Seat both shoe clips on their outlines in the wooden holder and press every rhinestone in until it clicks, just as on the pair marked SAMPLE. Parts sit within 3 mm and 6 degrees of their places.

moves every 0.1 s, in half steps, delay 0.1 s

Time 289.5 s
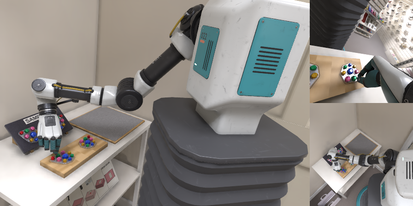C523 R425633424500600499548499412000t513540625i517550625m507544571r490541563l479540557e488573439

R497506488t502503499i500501500m500500499r500500499l500500499
R501510497m500500501r500500501l500500501
R502510499t502504499m500500503r500500503
R502506499l500500502
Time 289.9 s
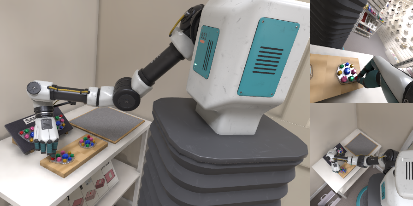C523 R424635422500600499548499412000t514539625i517549625m506544571r490541563l478540557e486572436

R504496498m500500502
R502484499
R513480499r500499501
R531484497l501499501
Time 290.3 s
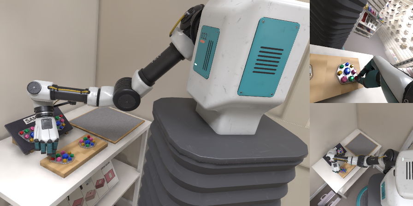C523 R424634422500600499548500412000t513539625i517550625m506544574r490541565l478540559e486572436

R540494495
R529500496
R514504496
R505510498
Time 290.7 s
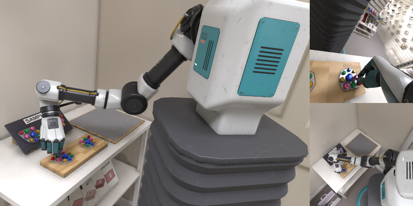C523 R430634421500600500548500412000t513539625i517550625m506544574r490540566l479539560e493576438

R504510498
R502506499
R502498499
R502486499
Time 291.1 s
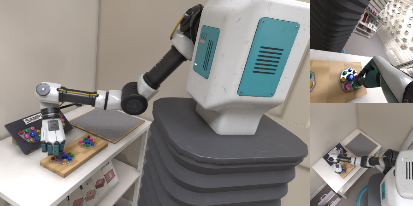C523 R430635421500600499548500412000t514539625i517550625m506544574r490540566l479539560e493576438

R510478498
R520472495
R527476492
R523480494
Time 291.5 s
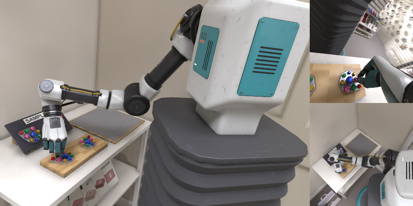C523 R432632421500600500548500412000t514539625i517550625m506544574r490540566l479539560e495577439

R515488495
hold
hold
hold
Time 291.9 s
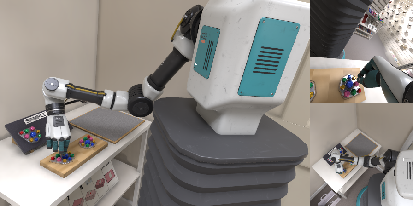C523 R435630420500600499548500412000t514539625i517550625m506544574r490540566l479539560e498578441

hold
hold
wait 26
R507470492500504500500t501502500i499503501
R512444483500508500500t501488501i498517503
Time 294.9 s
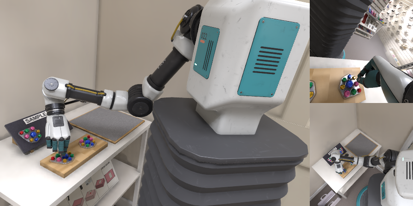C523 R435630420500600499548500412000t514539625i517550625m506544574r490540566l479539560e498578441

R521430469500516500500t501470501i497535502
R529434454500522500500t501464499i499540499
R539436441500528500500t501472498
R545440429500534500500
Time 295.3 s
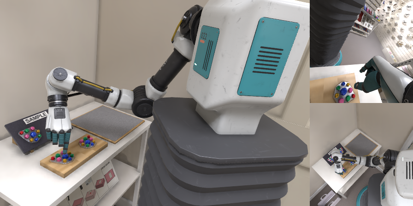C523 R438619415500600500539500408033t515514627i514580629m507544574r490540566l479539560e503580443

R545448429499536498500
R540456433499532498500
R533466447499526498500
R526476460500520500500
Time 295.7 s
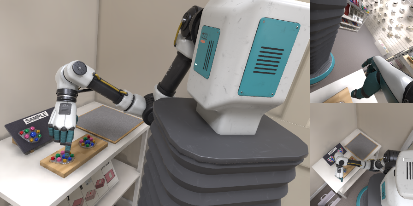C523 R446609403500600500519500402055t515499625i515594625m507544574r490540566l479539560e513585436

R516486473500514500500
R510492482
hold
R501496497
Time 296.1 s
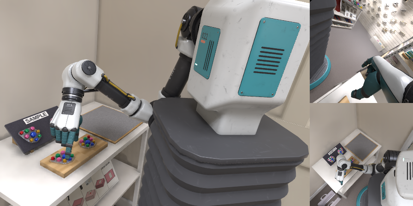C523 R450605396500600499506499400055t515499625i515594625m507544574r490540566l479539560e517587429

hold
hold
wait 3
R501498497
R501500497
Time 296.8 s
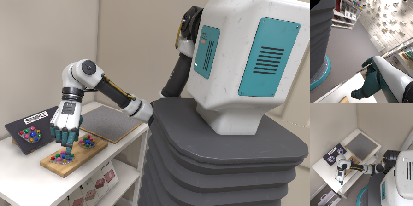C523 R450605396500600500506500400055t515499625i515594625m507544574r490540566l479539560e517587429

hold
R501498497
hold
hold
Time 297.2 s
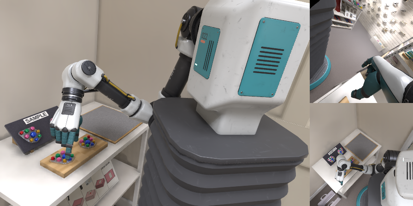C523 R450605396500600499506499400055t515499625i515594625m507544574r490540566l479539560e517587429

hold
hold
hold
hold
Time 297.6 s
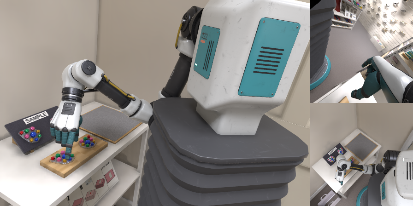C523 R450605396500600499506500400055t515499625i515594625m507544574r490540566l479539560e517587429

hold
hold
hold
hold
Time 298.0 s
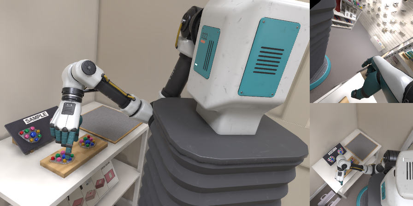C523 R450605396500600499506499400055t515499625i515594625m507544574r490540566l479539560e517587429

done
